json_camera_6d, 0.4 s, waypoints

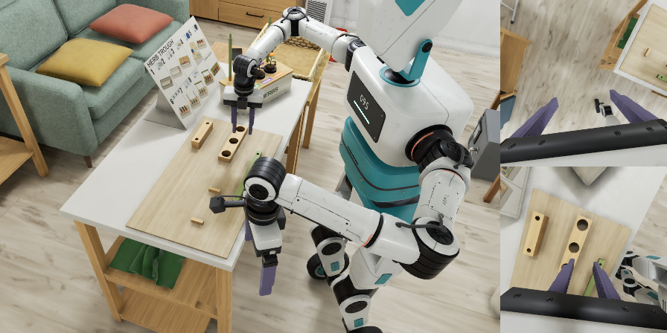R -27 -132 1507, -4 71 70, 99 11 -5, 45. L 16 206 913, -4 71 70, -22 -69 69, 128. Base. Camera 1874, 4 -71 -70
{"right": {"position": [-0.027, -0.132, 1.507], "rotation": [0.111, -0.698, 0.708, 0.993, 0.105, -0.053], "gripper": 0.045}, "left": {"position": [0.016, 0.206, 0.913], "rotation": [-0.975, 0.126, -0.182, -0.218, -0.690, 0.690], "gripper": 0.128}, "base": [0.000, 0.000, 0.000]}

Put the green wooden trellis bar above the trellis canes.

{"right": {"position": [-0.007, 0.011, 1.459], "rotation": [0.321, -0.658, 0.681, 0.946, 0.253, -0.202], "gripper": 0.045}, "left": {"position": [0.016, 0.206, 0.913], "rotation": [-0.975, 0.126, -0.182, -0.218, -0.691, 0.689], "gripper": 0.128}, "base": [0.000, 0.000, 0.000]}
